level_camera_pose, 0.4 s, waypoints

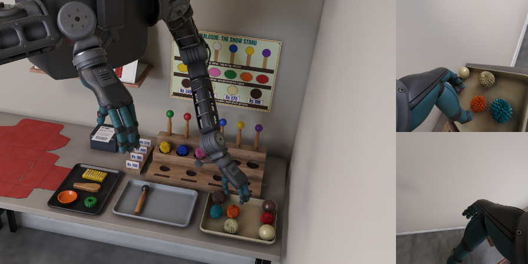R -132 502 790, 0 100 0, 68 0 -73, 96, tips 15 -12 123, 21 106 124, 4 106 125, -13 107 122. L 205 1070 1290, 14 98 16, -75 0 66, 58, tips 15 -10 125, 24 -84 126, 7 -83 125, -10 -40 66. Base. Camera 1170, 4 53 85, 100 -7 0
R467626448500600500568500427096t500500500i500500500m500500500r500500500 L551768573514598516425500566058t500500500i500500500m500500500r500500500 B500500500

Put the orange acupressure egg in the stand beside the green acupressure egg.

L551785572514598516425500566058
